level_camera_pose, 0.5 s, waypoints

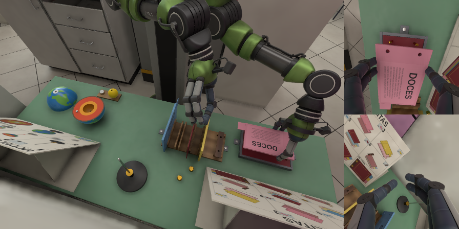R 68 372 234, -7 49 -87, -67 -67 -32, 17, tips 0 -18 145, 12 16 147, -12 17 147. L 371 576 259, 0 100 0, -28 0 -96, 98, tips 0 58 146, 12 -57 146, -12 -57 146. Base. Camera 653, -1 83 55, 100 1 0
R517593309493549413433433468017t500500500i500500500m500500500 L593644315500600500472500404098t500500500i500500500m500500500 B500500500

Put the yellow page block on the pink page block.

R521611316484576436405470488017m500499500 L593644315500600500472500404083t500473500i500523500m500523500
